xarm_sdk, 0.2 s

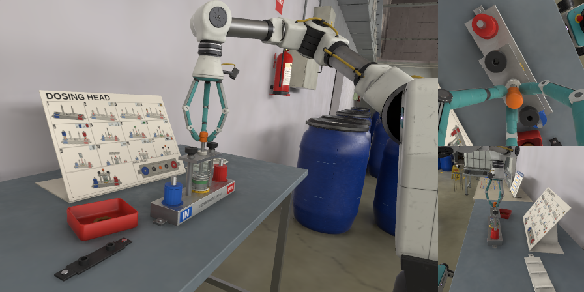R 527 -59 183, 0 0 -100, -54 84 0, 19, tips 0 -12 198, 16 10 200, -14 9 200. Base. Camera 113 584 308, 48 -85 -19, -86 -51 9
arm.set_servo_cartesian([526.7, -58.9, 182.7, 179.9, 0.1, -147.3])
arm.set_gripper_position(93)
arm.move_thumb(0.0, -12.3, 198.4)
arm.move_index(15.7, 9.9, 199.8)
arm.move_middle(-14.4, 9.4, 200.0)
base.move(0.0, 0.0, 0.0)

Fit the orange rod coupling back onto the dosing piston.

arm.set_servo_cartesian([526.7, -59.2, 195.1, 179.9, 0.1, -147.6])
arm.set_gripper_position(109)
arm.move_thumb(0.0, -15.8, 197.9)
arm.move_index(17.7, 10.9, 199.3)
arm.move_middle(-16.4, 10.9, 199.0)
base.move(-0.1, -0.1, 0.0)
